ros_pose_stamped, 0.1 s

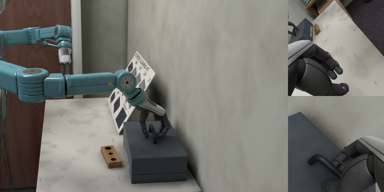R 625 -551 105, -1 0 -100, 98 -21 -1, 29, tips 15 25 124, 21 69 125, 4 69 125. L 433 82 137, 0 0 -100, 2 100 0, 20, tips 16 -29 124, 21 -64 125, 4 -64 125. Base. Camera 149 -1684 665, 34 88 -33, 94 -35 3
right_pose: {position: {x: 0.6254, y: -0.5511, z: 0.1049}, orientation: {x: -0.779, y: -0.628, z: 0.002, w: 0.003}}
right_gripper: {position: 0.0289}
right_thumb: {thumb_x: 0.0147, thumb_y: 0.0248, thumb_z: 0.1242}
right_index: {index_x: 0.0207, index_y: 0.0688, index_z: 0.1250}
right_middle: {middle_x: 0.0036, middle_y: 0.0686, middle_z: 0.1251}
left_pose: {position: {x: 0.4332, y: 0.0824, z: 0.1370}, orientation: {x: 0.010, y: 1.000, z: -0.001, w: 0.002}}
left_gripper: {position: 0.0198}
left_thumb: {thumb_x: 0.0155, thumb_y: -0.0295, thumb_z: 0.1240}
left_index: {index_x: 0.0209, index_y: -0.0643, index_z: 0.1253}
left_middle: {middle_x: 0.0039, middle_y: -0.0642, middle_z: 0.1249}
base: {forward: 0.0000, left: 0.0000, turn_left: 0.000}

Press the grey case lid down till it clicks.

right_pose: {position: {x: 0.6245, y: -0.5518, z: 0.0909}, orientation: {x: -0.778, y: -0.628, z: 0.007, w: 0.005}}
right_gripper: {position: 0.0293}
right_thumb: {thumb_x: 0.0149, thumb_y: 0.0246, thumb_z: 0.1243}
right_index: {index_x: 0.0207, index_y: 0.0692, index_z: 0.1252}
right_middle: {middle_x: 0.0046, middle_y: 0.0696, middle_z: 0.1251}
left_pose: {position: {x: 0.4340, y: 0.0818, z: 0.1364}, orientation: {x: 0.010, y: 1.000, z: -0.001, w: 0.001}}
left_gripper: {position: 0.0200}
left_thumb: {thumb_x: 0.0155, thumb_y: -0.0296, thumb_z: 0.1240}
left_index: {index_x: 0.0209, index_y: -0.0642, index_z: 0.1253}
left_middle: {middle_x: 0.0039, middle_y: -0.0643, middle_z: 0.1249}
